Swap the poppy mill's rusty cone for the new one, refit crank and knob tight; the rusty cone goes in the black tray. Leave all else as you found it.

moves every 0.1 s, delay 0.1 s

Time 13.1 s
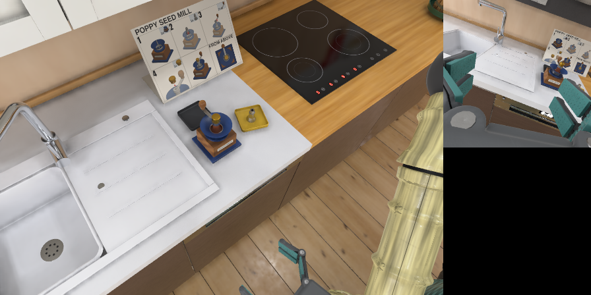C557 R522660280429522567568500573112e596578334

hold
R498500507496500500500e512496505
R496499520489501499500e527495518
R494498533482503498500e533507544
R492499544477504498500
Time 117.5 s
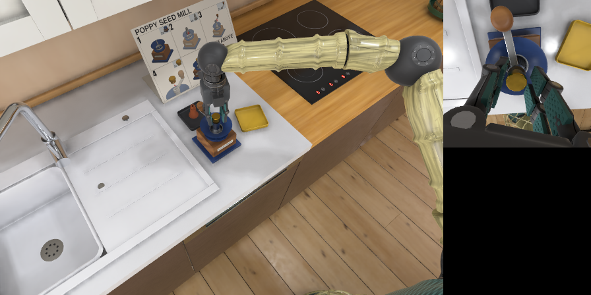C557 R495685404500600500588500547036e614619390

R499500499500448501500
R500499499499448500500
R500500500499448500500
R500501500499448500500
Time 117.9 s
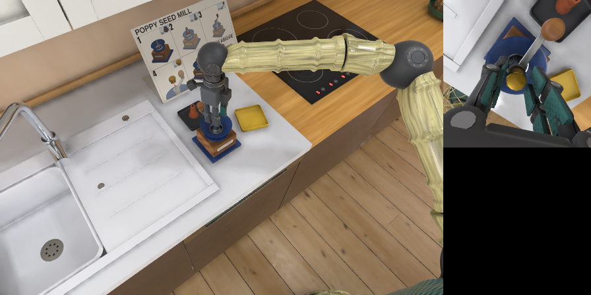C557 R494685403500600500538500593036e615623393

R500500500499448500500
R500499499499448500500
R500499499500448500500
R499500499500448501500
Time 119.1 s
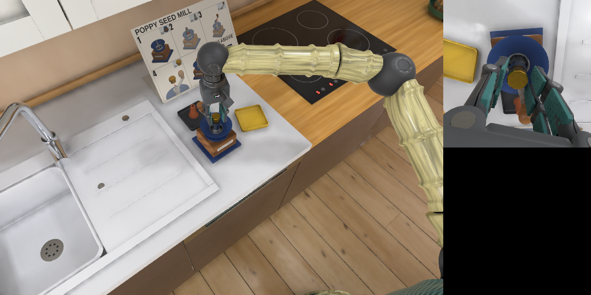C557 R495685403500600500412500452036e615639400

R500500500500448500500
R500499500500453500483
R500500499500474500500
R500500499500499500500
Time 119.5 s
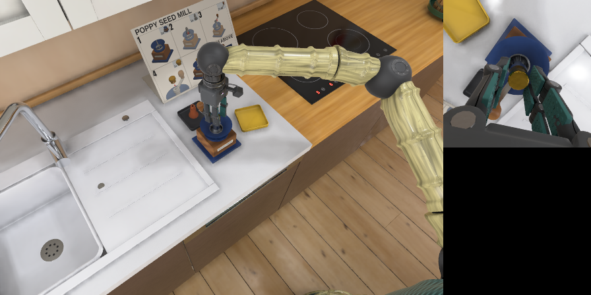C557 R494685403500600500456500410028e614641401

R500500500500526500500e501490497
R500500500500544500500
R500500500501552500500
R500500500501553499500
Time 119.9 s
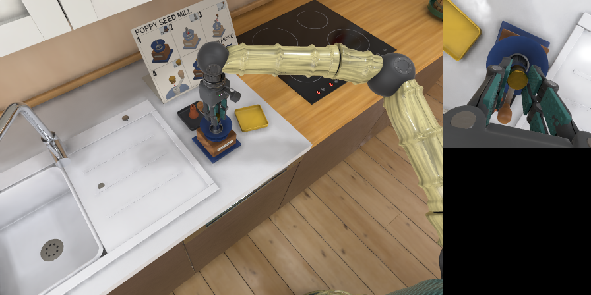C557 R494685403500600500416500446027e615637400

R500500500501552499500
R500500500501552499500
R500500500501552499500
R500500500501552499500
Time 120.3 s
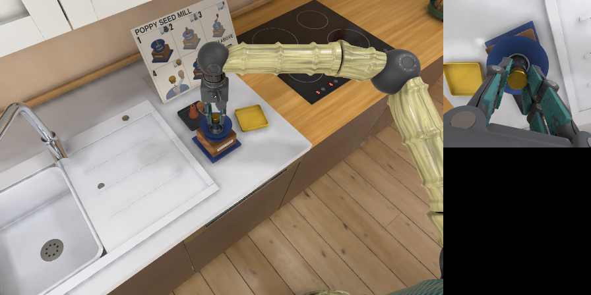C557 R495685403500600499402500522027e615633398

R499500500501552499500
R499501500501552500500
R499501500501552500500
R499501500501552500500
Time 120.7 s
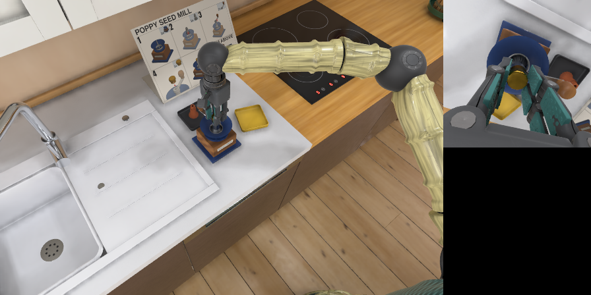C557 R495685403500600499438501579027e615629396

R499501500501552500500
R499501500502552500500
R499501501502552499500
R499501501501552499500
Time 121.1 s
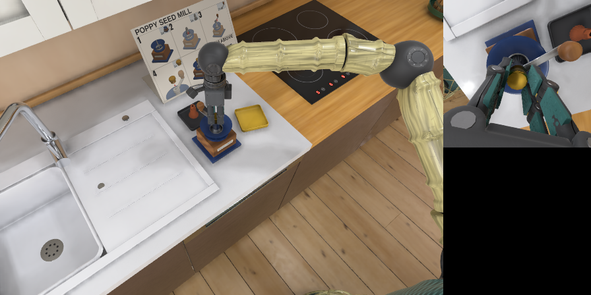C557 R495685403500600499522501598027e615622393

R499501501502553500500
R499501501502554500500
R499501501502554499500
R499501501501555499500
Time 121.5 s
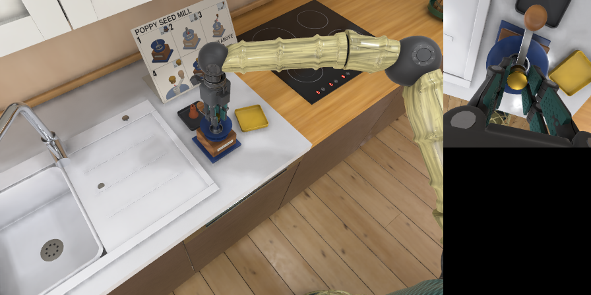C557 R495685403500600499585501552027e614616389

R499501501501555499500
R500501501502554499500
R500501501502555499490
R500501501501555499500
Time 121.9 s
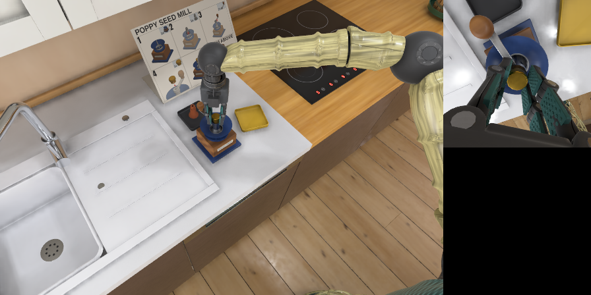C557 R494685403499600500596501472027e612609383

R500501501501555499500
R500501501501555498500
R500501501501546498500
R500501501501525499500
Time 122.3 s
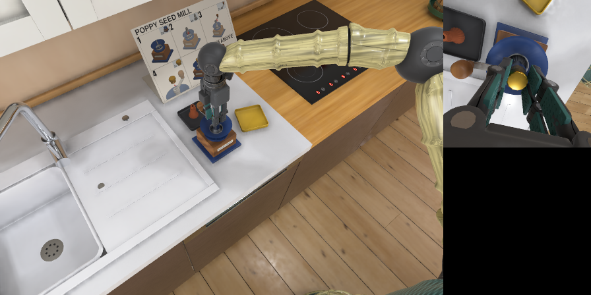C557 R494685403500600500549500413027e609602376

hold
hold
R501501501500497500514
R501501501500492500509
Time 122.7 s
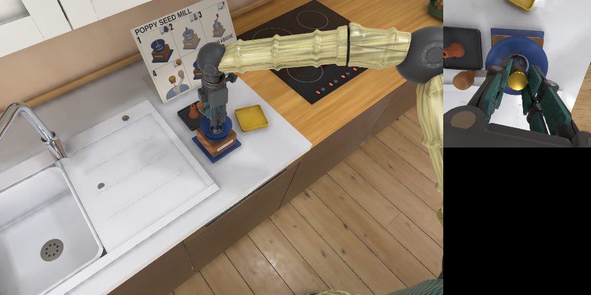C557 R494686403500600500544500410031e609602375

R500500500500474500500
R499499499500455500500
R499500500500447500500
R500501500499446500500
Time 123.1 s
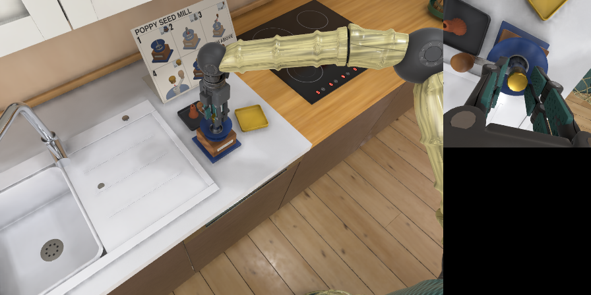C557 R494686403500600500585500448036e611607381

R500500500499445501500
R500500499499445501500
R500499499499445500500
R499500499499446500500
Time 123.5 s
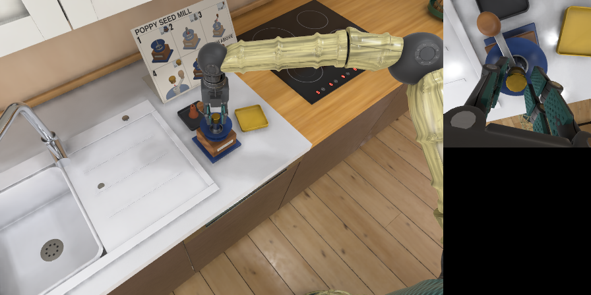C557 R494686403500600500596500528036e613615387

R500500500499447500500
R500501499499448501500
R500500499499448501500
R500500500500448500500
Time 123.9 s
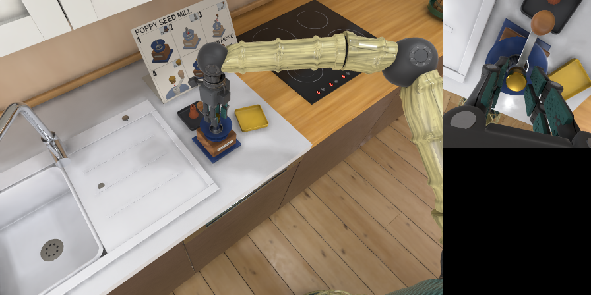C557 R494686403500600500556500583036e614620391

R500500500500448500500
R500500499499448500500
R500500499499448500500
R499500499499448500500
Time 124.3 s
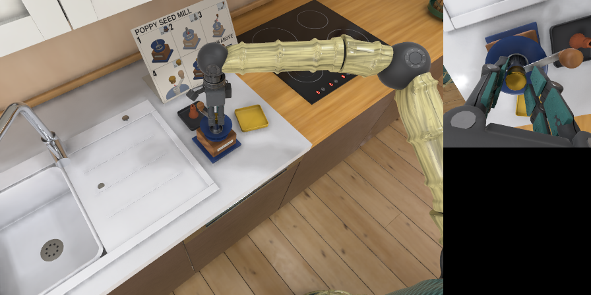C557 R495686403500600500480500598036e615626394

R499500499499448500500
R500500499499448500500
R500500500500448501500
R500500500499448500500
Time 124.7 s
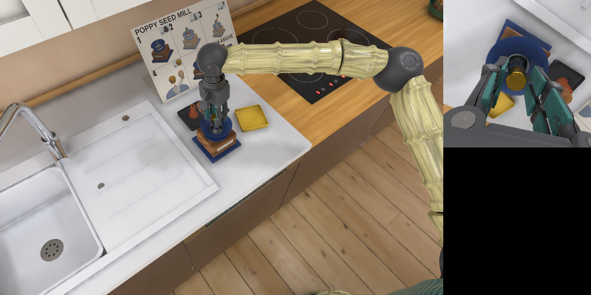C557 R494686403500600500412500547036e615632398

R500500500499448500500
R499500499499448500500
R500500499500448500500
R500500499500448500500
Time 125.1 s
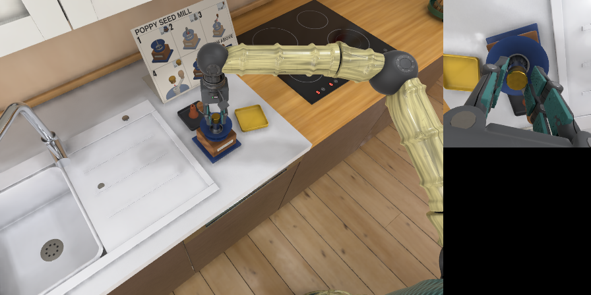C557 R494686404500600500405500470036e615637400

R500500499499448500500
R500500500499448500500
R500500500500454500483
R500499499500474500500
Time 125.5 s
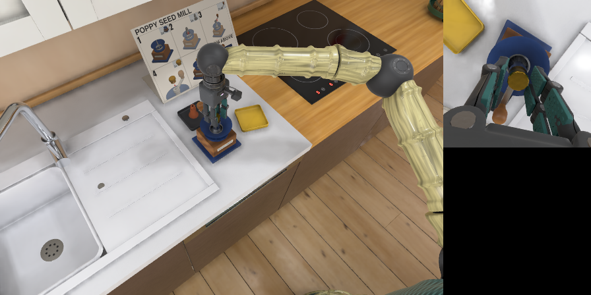C557 R494686404500600500451500413032e614640401

R500500499500499500500
R500500500500525500500e501489496
R500500500501544500500
R500500500501552500500
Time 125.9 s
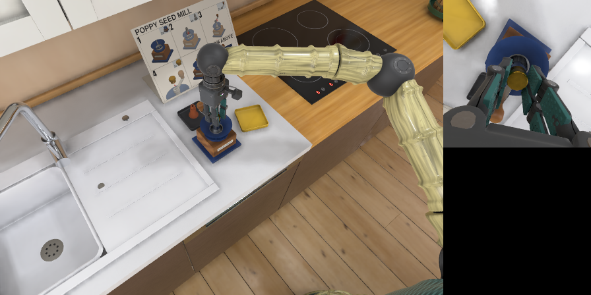C557 R494686403500600500429500430027e615637400

R500500500501553500500
R500500500501552499500
R500500500501552499500
R500500500501552500500
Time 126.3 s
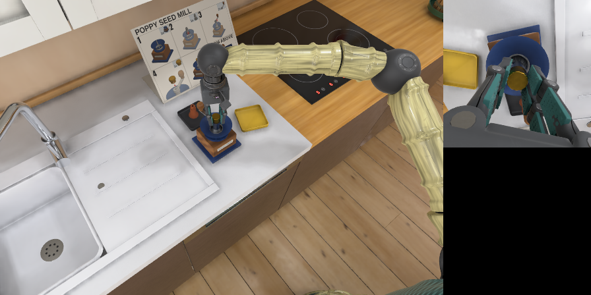C557 R495686403500600500400500502027e615632398

R500500500501552500500
R499500500501552500500
R499500500501552500500
R499500500501552500500
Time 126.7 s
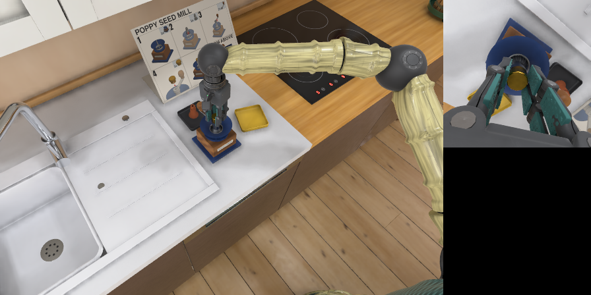C557 R495686403500600500431500572027e615628395

R499500500501552500500
R499500500501552500500
R499500500501552500500
R499500501501552499500
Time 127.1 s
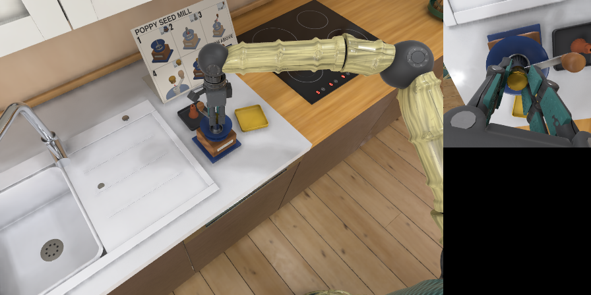C557 R495686403500600499502501600027e615622393

R499500501502552499500
R499500501502553499500
R499501501502554500500
R499501501502554500500
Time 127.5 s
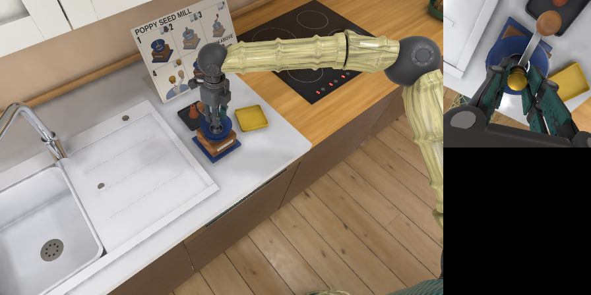C557 R495686403500600499566501575027e614618389

R499501501502554499500
R499501501501555499500
R500501501501555499490
R500501501502555499500
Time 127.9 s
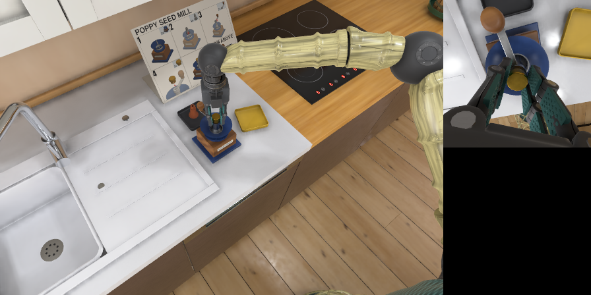C557 R494686403499600499600501492026e612609383

R500501501501555498500e490480479
R500501501501555498500
R500501501501555498500
R500501501501546499500
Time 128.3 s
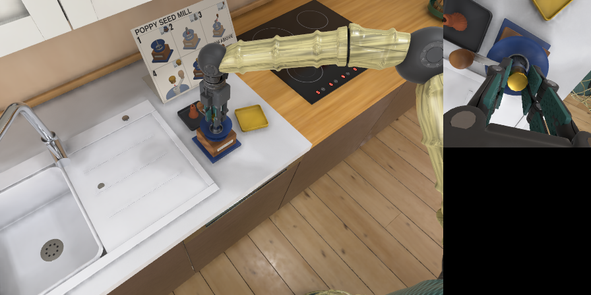C557 R494686403499600499569500428026e609603376

R501500501501525499500
hold
hold
R500500501501497499514
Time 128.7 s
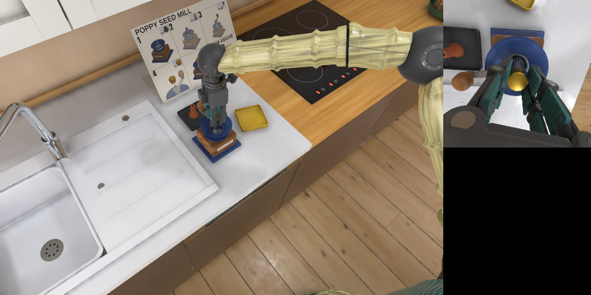C557 R494686403500600500543500410027e607599372

R500500501501492500509
R500500501500474500500
R500500499499455500500
R500500500499447500500
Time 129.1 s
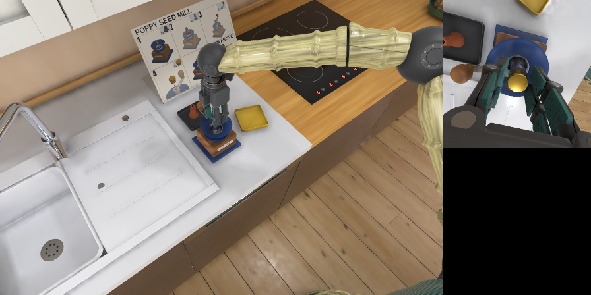C557 R494686403500600500565500424036e608601374

R500501500500445500500
R500500499500445501500
R500500499499445501500
R500499500499446500500
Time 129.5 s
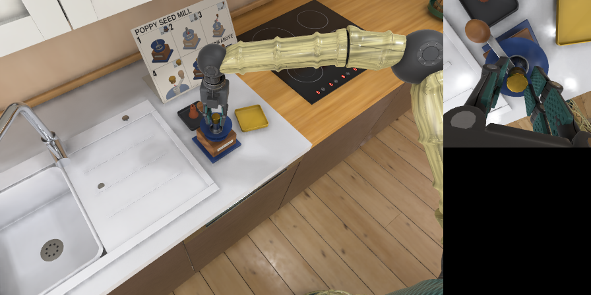C557 R494686403500600500600500497036e611608382

R500500500499446500500
R499500499499445500500
R500500499499445500500
R500500499499447500500
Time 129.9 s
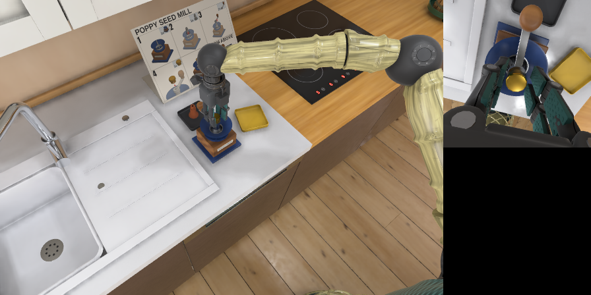C557 R494686404500600500570500572036e613616388

R500500499499448501500
R500500500499448501500
R500500500500448500500
R499500499500448500500
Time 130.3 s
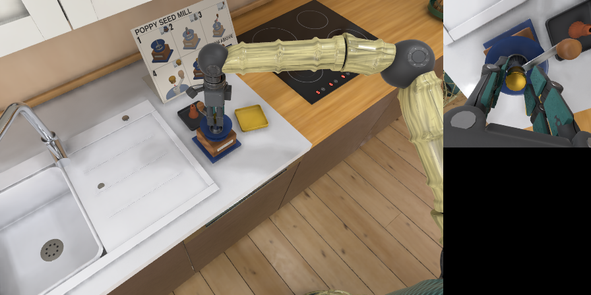C557 R495686404500600500498500600036e615622393

R499499499499448500500
R500500500499448500500
R500500500499448500500
R500500499499448500500
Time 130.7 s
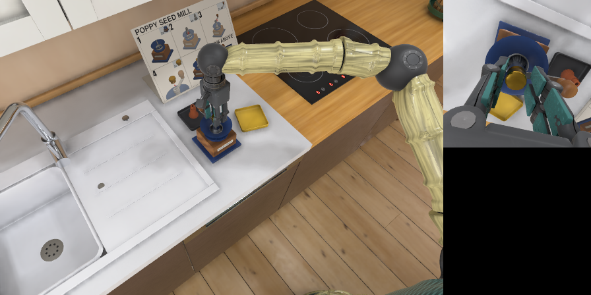C557 R494686404500600500427500569036e615628396

R500500499499448500500
R500500499500448500500
R500500500500448500500
R499499500499448500500
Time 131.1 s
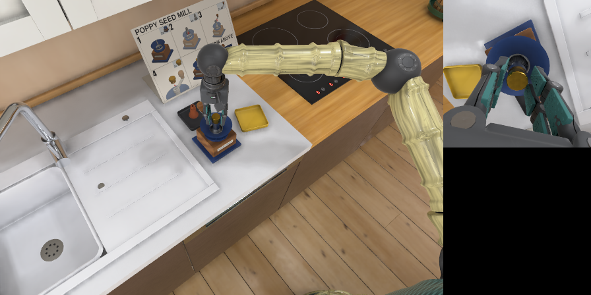C557 R495686404500600500401500487036e615634399

R500500499499448500500
R500500499499448500500
R500499499499448500500
R500500499500455500483
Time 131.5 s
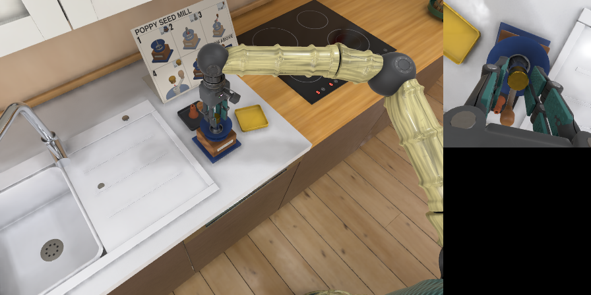C557 R495686403500600500439500421036e615639400

R500500500500477500500
R499499499500502500500e500490496
R500499500500528500500e501479492
R500500500501546500500
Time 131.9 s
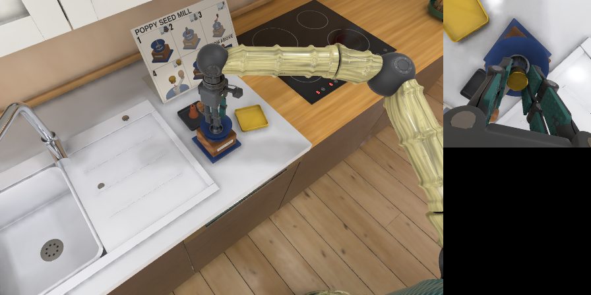C557 R494686403500600500448500414027e615638400

R500500500501552500500
R500500500501553500500
R500500500501553499500
R500500500501552499500
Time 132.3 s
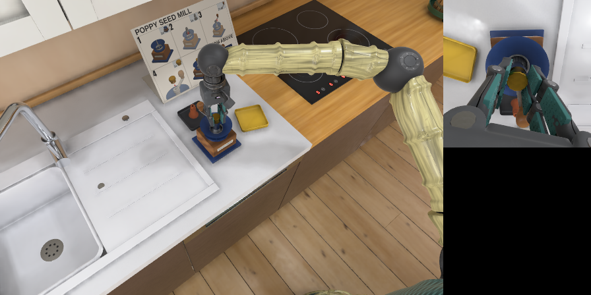C557 R495686403500600499401500485027e615630397

R500500500501552499500
R500500500501552499500
R499500500501552499500
R499500500501552499490
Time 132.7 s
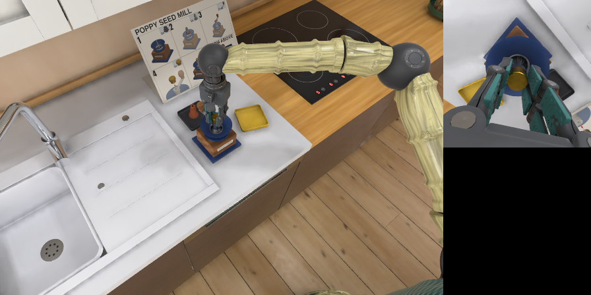C557 R495686403500600499414500551027e615626395

R499500500501552499500e497484490
R499500500501552500500
R499500501501553500500
R499500501501554499500
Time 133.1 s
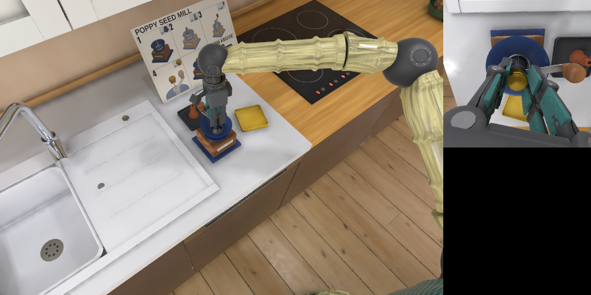C557 R495686403500600499475501597027e614620391

R499500501502552499500
R499500501502549499500e498489492
R499500501502548500500
R499500501502550500500
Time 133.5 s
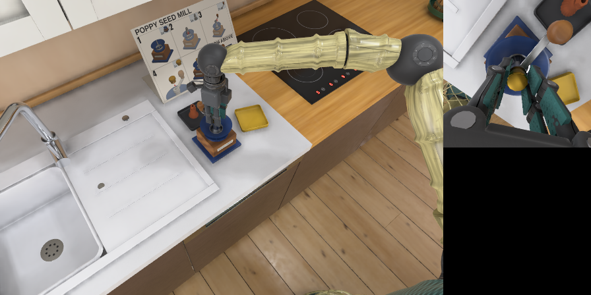C557 R495687403500600499557501582026e613614387

R499500501502553499500
R500500501502555499500
R500500501502555499500
R500500501501556499500
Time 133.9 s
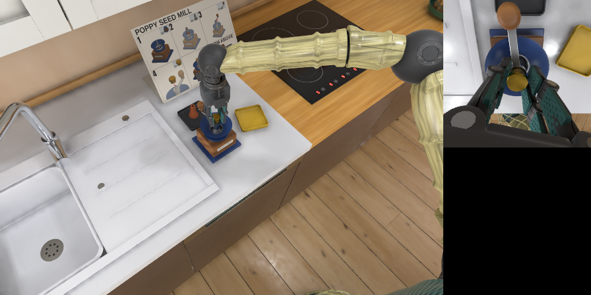C557 R494687403500600500599500516027e611607381

R500500501501556499500
R500500501501556499500e490480477
R500500501501556499500
R500500500502556499500
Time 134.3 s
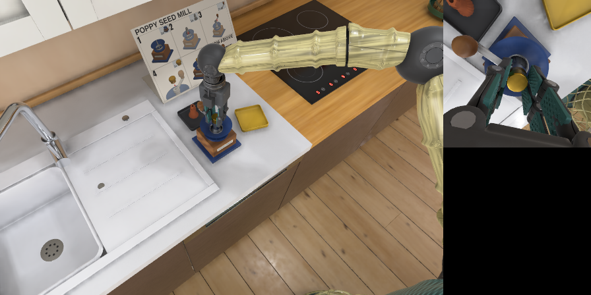C557 R494687403500600499579500439027e607599372

R500500501502550499500
R500500501501529500500
hold
R500500501500502500500
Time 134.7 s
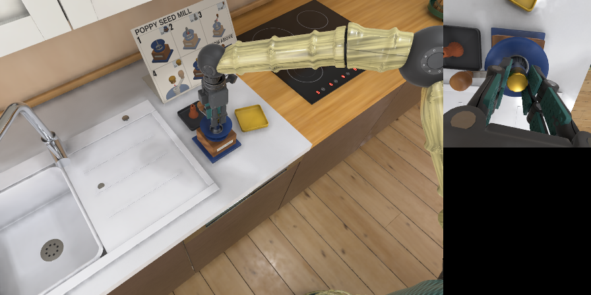C557 R494687403500600500544500410026e604595367

hold
R500500501500501500519
Re501502502
Re502504505
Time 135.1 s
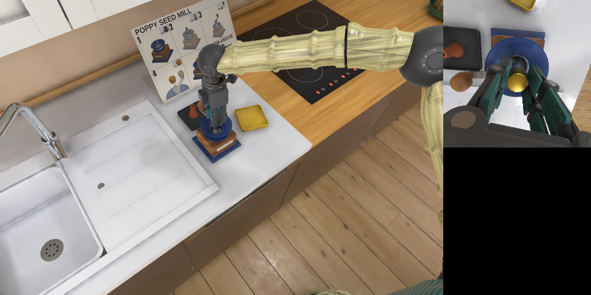C557 R494687404500600500543500410044e604596367

hold
hold
hold
R500489499e505502505
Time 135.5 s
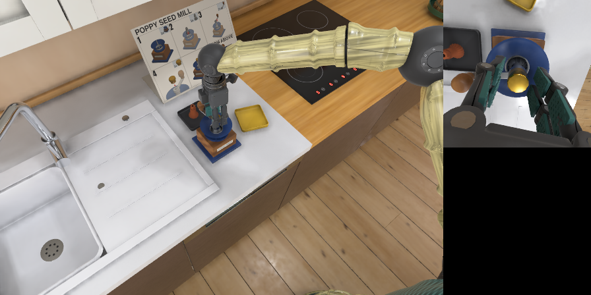C557 R494687403500600500543500410045e605596368

R500478500501498500534e510503509
R502475499502492502500
R503478497504483505500
R508478492508471508500
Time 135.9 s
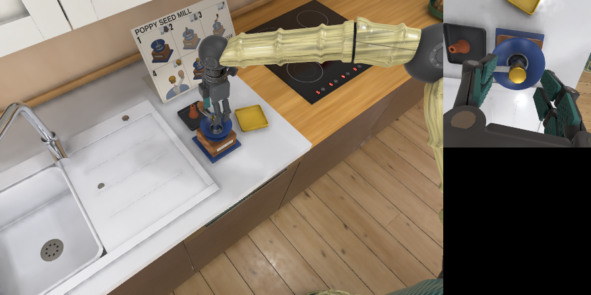C557 R495677403496600503554505416080e611595370

R514478489512461509500
R518479487515457509500
R519481486517456507500
R518482485519457505500
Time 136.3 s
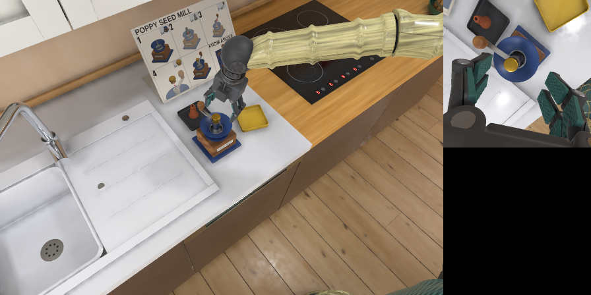C557 R502668398478596517590527467079e632590373

R519482485521459504500
R520483485523460503500
R520484485525461501500
R520484484528462499500
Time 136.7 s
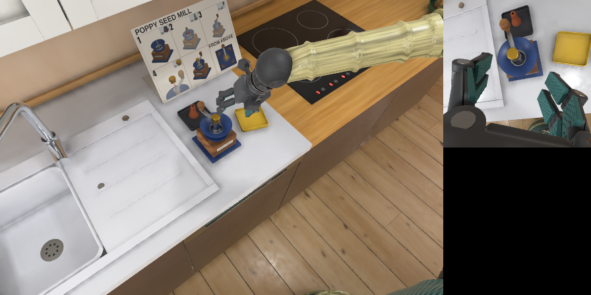C557 R510662392461587529591532527079e648589374

R519485484529464498500
R517487486526470498500
R514490489522477497500e527512510
R508494494513487498500e516515513
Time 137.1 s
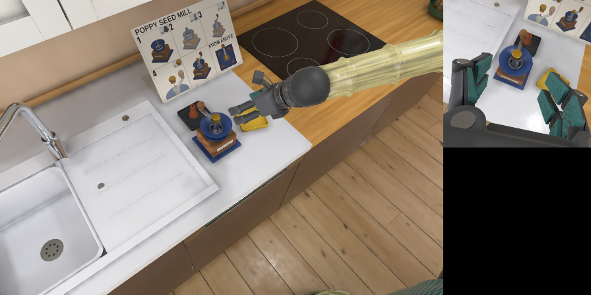C557 R519655385445573541562503578079e668590375

Re505508507
hold
hold
hold
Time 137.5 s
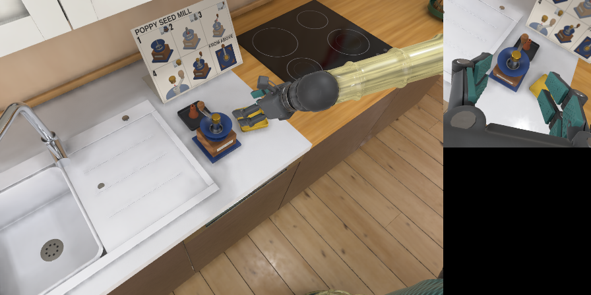C557 R519655385444571542559500580079e669592377

hold
hold
hold
hold
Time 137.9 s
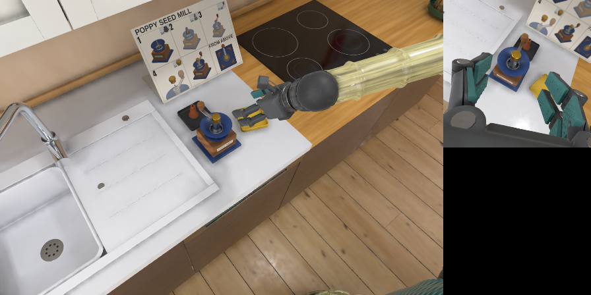C557 R519655385444571542560500580079e669592377

hold
hold
hold
hold
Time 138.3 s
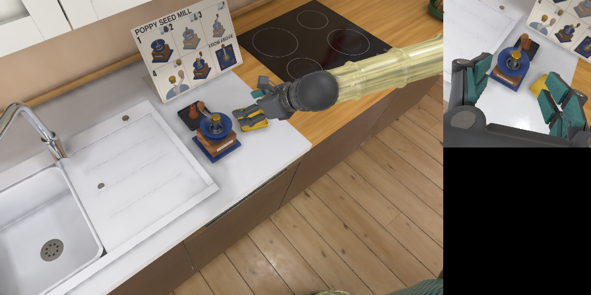C557 R519655385444571542560500580079e669592377

hold
